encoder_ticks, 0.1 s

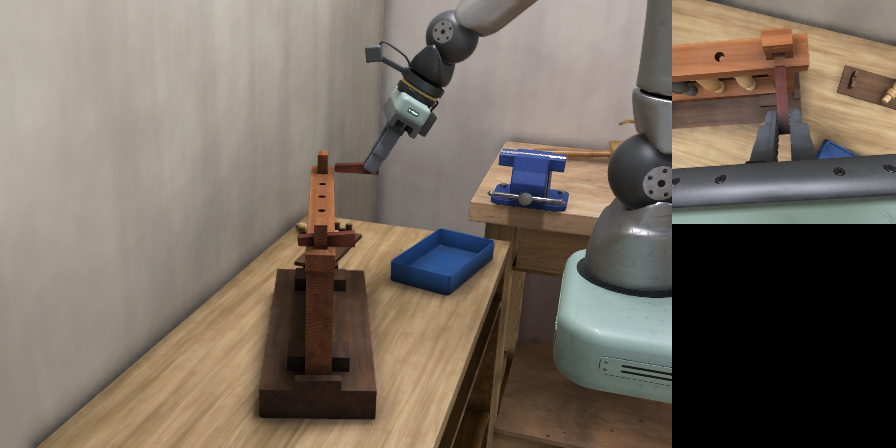R joints -13 -5 -12 136 21 22 -36, 444 39 238, 46 16 -87, 33 -94 0, 11. Torso joints 407. Base. Camera 134 1178 568, 29 -89 -34, -95 -31 2
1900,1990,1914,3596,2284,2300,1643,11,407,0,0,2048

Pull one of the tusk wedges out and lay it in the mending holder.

1902,1987,1914,3596,2281,2306,1645,0,407,0,0,2048
